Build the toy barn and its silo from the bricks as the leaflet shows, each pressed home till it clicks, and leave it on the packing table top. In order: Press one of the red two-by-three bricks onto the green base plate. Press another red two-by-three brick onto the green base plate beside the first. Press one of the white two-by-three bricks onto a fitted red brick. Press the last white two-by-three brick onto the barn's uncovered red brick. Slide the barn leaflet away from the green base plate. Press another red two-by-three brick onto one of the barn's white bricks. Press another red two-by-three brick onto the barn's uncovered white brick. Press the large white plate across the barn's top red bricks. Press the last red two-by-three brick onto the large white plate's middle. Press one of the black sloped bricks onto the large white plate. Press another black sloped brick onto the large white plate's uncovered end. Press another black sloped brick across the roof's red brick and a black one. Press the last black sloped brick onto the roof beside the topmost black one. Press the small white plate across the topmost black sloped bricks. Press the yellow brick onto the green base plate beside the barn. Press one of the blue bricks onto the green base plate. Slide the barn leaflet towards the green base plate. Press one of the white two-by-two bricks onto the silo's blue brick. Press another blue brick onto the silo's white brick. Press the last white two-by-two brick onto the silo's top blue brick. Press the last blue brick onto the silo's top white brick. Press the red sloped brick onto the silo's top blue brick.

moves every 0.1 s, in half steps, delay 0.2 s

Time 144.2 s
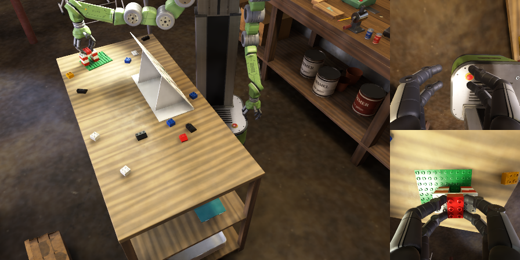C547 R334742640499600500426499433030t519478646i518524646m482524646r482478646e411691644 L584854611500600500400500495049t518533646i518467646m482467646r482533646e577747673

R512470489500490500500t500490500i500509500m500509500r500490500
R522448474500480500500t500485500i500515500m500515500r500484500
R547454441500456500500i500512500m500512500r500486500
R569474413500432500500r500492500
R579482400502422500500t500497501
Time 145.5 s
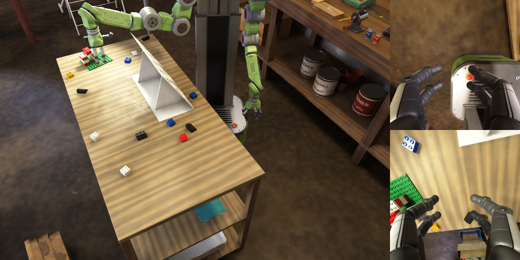C547 R371728591498600500547501412060t519462647i518538647m482538647r482462646e439690624 L584854611500600500400500495049t518533646i518467646m482467646r482533646e577747673

R585496403500422498500e534500463
R586500405500422498500e532504463
R586500407500424498500e530504462 Le501498498
R588502406500424498500
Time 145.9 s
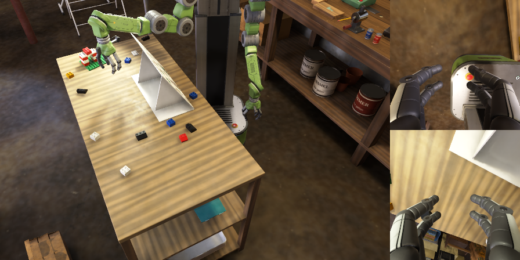C547 R392728567499600501592501460060t519462647i518538647m482538647r482462646e446690616 L584854611500600500400500495049t518533646i518467646m482467646r482533646e577747673

R589506408500424498500
R589508410498426499500
R589510410498426499500
R589512410498426500500
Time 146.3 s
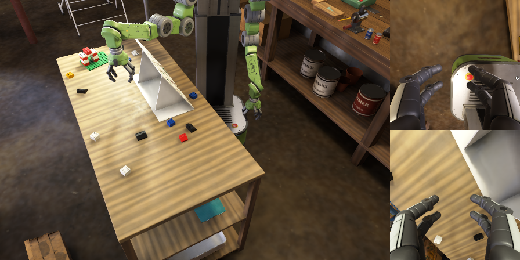C547 R409729548499600501599500510060t519462647i518538647m482538647r482462646e453689606 L584854611500600500400500495049t518533646i518467646m482467646r482533646e577747673

R589514410498428500500
R590514412498428499500
R590516412498428499500e529498441
R590518412498426500500e529502435 Le500500500
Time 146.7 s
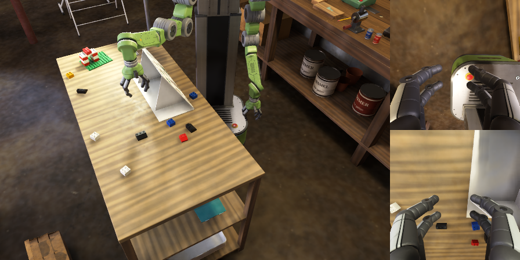C547 R428732528499600501579500562060t519462647i518538647m482538647r482462646e459688595 L584854611500600500400500495049t518533646i518467646m482467646r482533646e577747673

R590522414498426500500e533504434
R591530426498428499500e536504446 Le501498498
R597542443498428499500
R607540468496428499500
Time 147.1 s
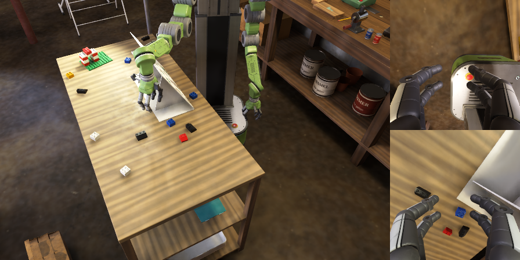C547 R451739507500600502527498596060t519462647i518538647m482538647r482462646e467688581 L584854611500600500400500494049t518533646i518467646m482467646r482533646e577747674

R617538490498426499500e556530501
R624532501498424499500e557532505 Le501500498
R620530503498426499500
R597530503500438498500
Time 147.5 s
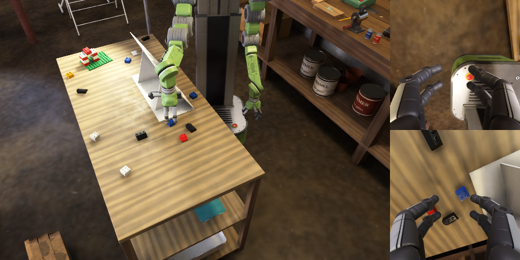C547 R473746503500600501477499597060t519462647i518538647m482538647r482462646e479692579 L584854611500600500400500494049t518533646i518467646m482467646r482533646e577747674

R569532504500456500500
R535518502500478500500
R509504504500494498500
R499498502
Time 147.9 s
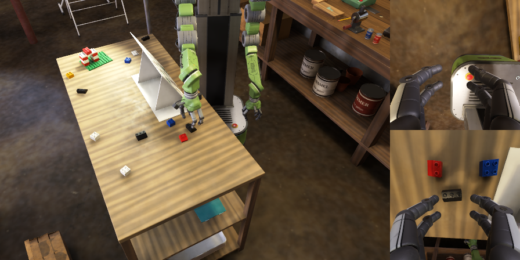C547 R492753503499600501440499580060t519462647i518538647m482538647r482462646e486694579 L584854611500600500400500495049t518533646i518467646m482467646r482533646e577746673

hold
hold
hold
hold
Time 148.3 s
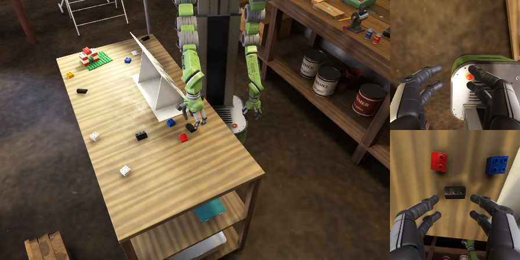C547 R492753503500600500439500580060t519462647i518538647m482538647r482462646e486695580 L584854611500600500400500495049t518533646i518467646m482467646r482533646e577746673

hold
R499498502
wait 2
R499514504
R499530504
R499534502
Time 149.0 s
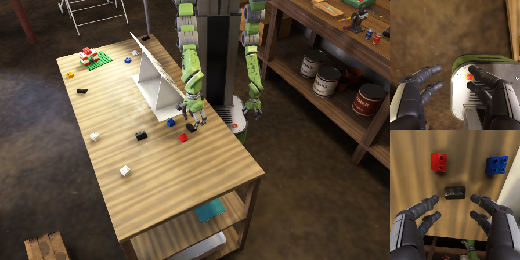C547 R492754503500600500439500580060t519462647i518538647m482538647r482462646e486695580 L584854611500600500400500495049t518533646i518467646m482467646r482533646e577746673

R498528500
R499518502
hold
hold
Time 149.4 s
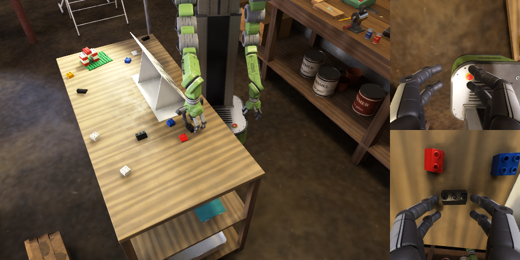C547 R492761503500600501439500580060t519462647i518538647m482538647r482462646e486698580 L584854611500600500400500495049t518533646i518467646m482467646r482533646e577746673

hold
Rt500506500i500494500m500494500r500505501
Rt500511500i500489500m500489500r500511501
Rt500512500i500488500m500488500r500512500
Rt500513500i500487500m500487500r500513500
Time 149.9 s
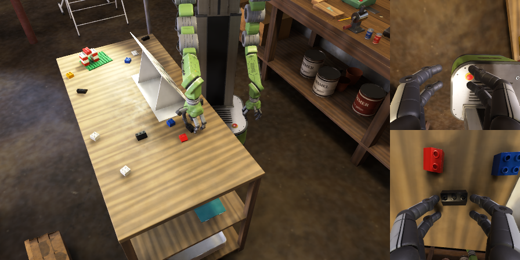C547 R492761503500600500439500580046t519469647i518531647m482532647r482469647e486699580 L584854611500600500400500495049t518533646i518467646m482467646r482533646e577746673

Rt500500499i500500499m500487499r500513499
Rt500502499i500496499r500509500
Rt500514496i500480494m500487495r500513495
Rt500526491i500465486m500475487r500524487
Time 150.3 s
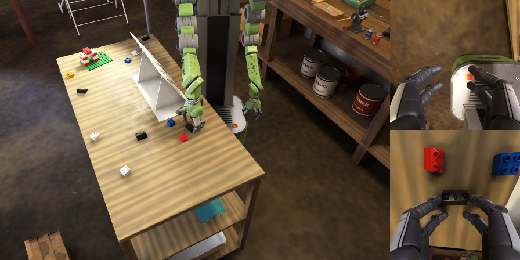C547 R492761503500600500439500580045t519470647i518531647m482519647r482481647e486699580 L584854611500600500400500495049t518533646i518467646m482467646r482533646e577746673

Rt500533486i500455478m500468480r500532480
R499492502m500477486r500523486
R490466502498504500500t499533486i500454478m500480489r500520489
R474442502498512500500
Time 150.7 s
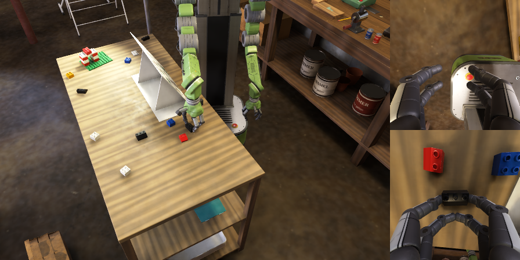C547 R492760503500600500439500580041t519473646i518530647m482505639r482495639e486698580 L584854611500600500400500495049t518533646i518467646m482467646r482533646e577746673

R433442502500528500500
R396456503502542500500
R380464505502548500500
R378462505500550500500
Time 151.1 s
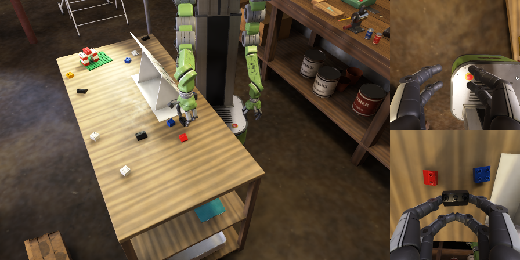C547 R475748503500600500460500592040t518473646i518530647m482505640r482495640e479694580 L584854611500600500400500495049t518533646i518467646m482467646r482533646e577746673

R384454512500550500500
R389450527500550502500
R402458553500548502500
R410470580500548502500
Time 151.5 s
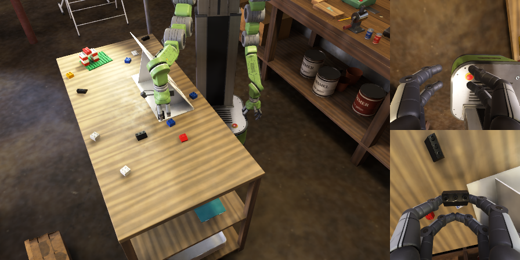C547 R452740506500600500493500600040t518473646i518530647m482505640r482495640e467690581 L584854611500600500400500494049t518533646i518467646m482467646r482533646e577746673

R413480591500548500500
R414484593502548500500
R413488591502548501500
R413490591502548501500
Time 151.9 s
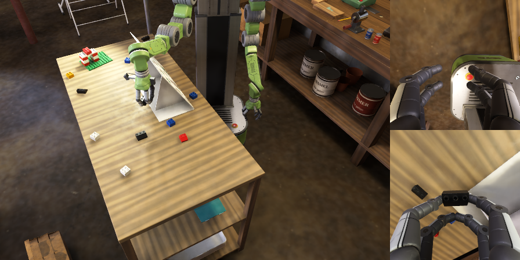C547 R430734527500600499534501594040t518473646i518530647m482505640r482495640e459693594 L584854611500600500400500495049t518533646i518467646m482467646r482533646e577746673

R413490591502550500500
R414488593502550500500
R414488593502548501500
R413490591502548501500
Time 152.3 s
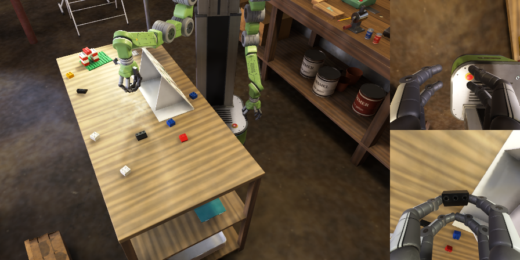C547 R410732546500600499567501575040t518473646i518530647m482505640r482495640e453694606 L584854611500600500400500495049t518533646i518467646m482467646r482533646e577746673

R413490591502548500500t501532486i499454478
R413490591502548500500i499454478
R413488591502550501500i498454478
R413488591500550502500i498454478
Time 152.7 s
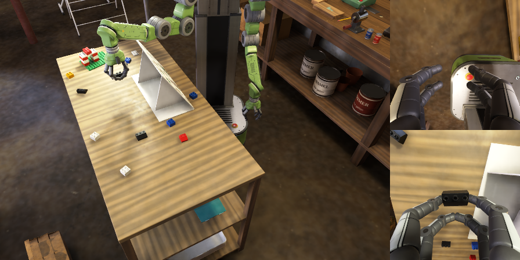C547 R391730566500600499589500545040t519473646i518530647m482505640r482495640e446694614 L584854611500600500400500495049t518533646i518467646m482467646r482533646e577746673

R414490593500548500500i498454478e461482532 Le500502500
R413492591500548500500i498454478e456478531
R413492589500550502500i498454478
R411494592500550502500i498454478
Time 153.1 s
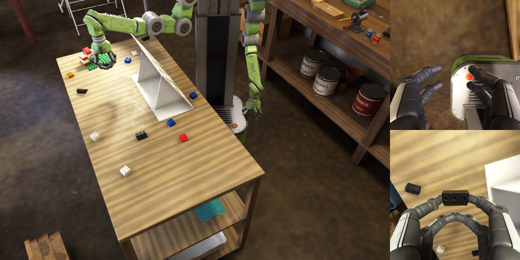C547 R374729584500600499599500514040t519473646i518530647m482505640r482495640e436690621 L584854611500600500400500495049t518533646i518467646m482467646r482533646e577747673

R413496591500550502500i499454478
R413498589500550502500i499454478e441490529
R412504587500550502500i499454478e439486529
R410510588500550502500i499454478e434492533 Le502498500
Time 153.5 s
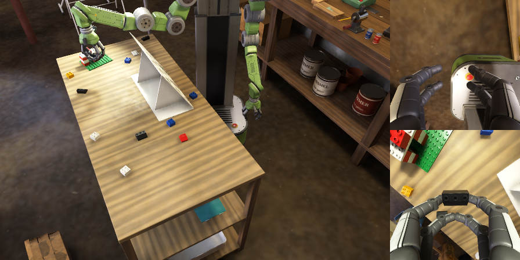C547 R351728606500600499596499471040t519473646i518530647m482505640r482495640e423689628 L584854611500600500400500495049t518533646i518467646m482467646r482533646e577747673

R410516586500552502500i499454478
R411522582500552502500i499454478
R420530575501548504500i499454478
R429532563499540504500i499454478
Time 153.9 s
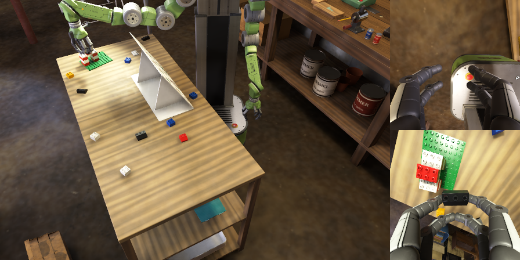C547 R334732622501600500580499440040t519473646i518530647m482505640r482495640e408685635 L583854611500600500400500495049t518533646i518467646m482467646r482533646e577746673

R458536537499524504500i499454478
R486534512i499454478
R500522498i499454478
R503506497500500502500i499454478
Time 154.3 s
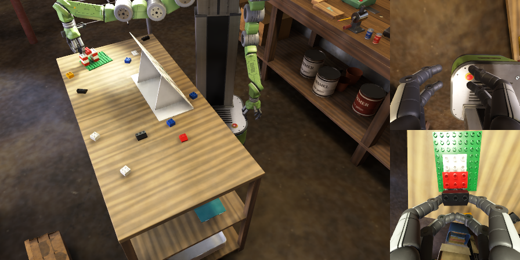C547 R324741632500600500566500425040t519473646i518530647m482505640r482495640e401684640 L584854611500600500400500494049t518533646i518467646m482467646r482533646e577746673

Ri499454478
hold
hold
hold
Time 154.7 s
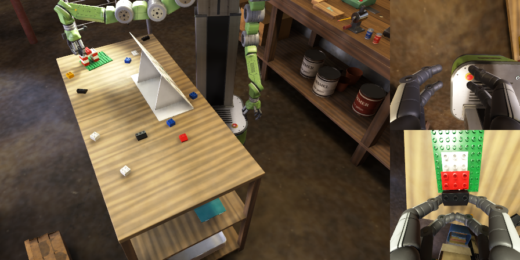C547 R324741631499600500566500425040t519473646i518530647m482505640r482495640e401685640 L584854611500600500400500495049t518533646i518467646m482467646r482533646e577746673

R504498499
R506498499
hold
hold
hold
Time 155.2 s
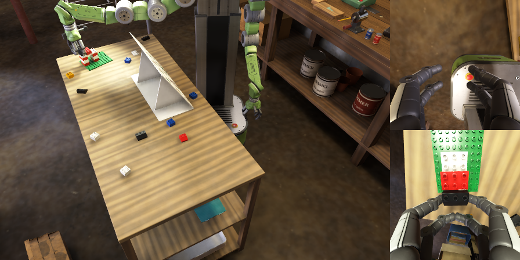C547 R324741631499600500566500425040t519473646i518530647m482505640r482495640e401685639 L584854611500600500400500495049t518533646i518467646m482467646r482533646e577746673

R505500503500498500500
R505502505
hold
hold
R504500501
